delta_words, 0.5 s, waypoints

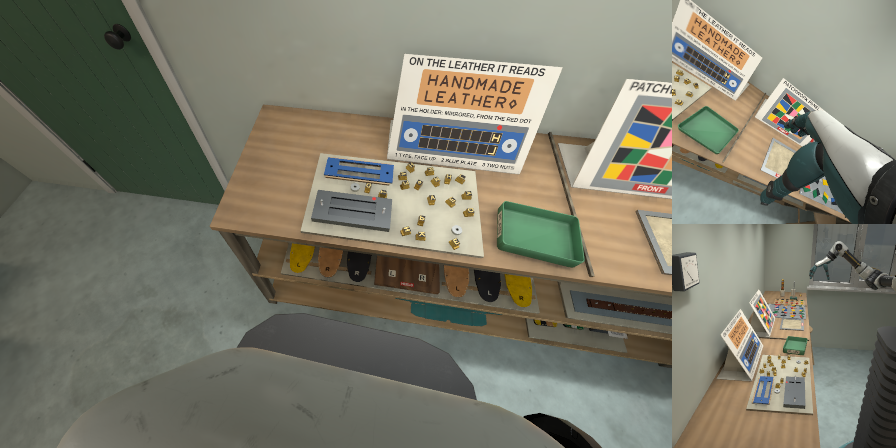R 692 274 233, 0 100 0, 21 0 98, 96, tips 15 -12 123, 21 106 124, 4 106 125, -13 107 122, -28 104 102. Base. Head 12 59. Camera 734, 0 86 51, 100 0 0

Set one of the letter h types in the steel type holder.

R right 0 tipaway 0 B489459648
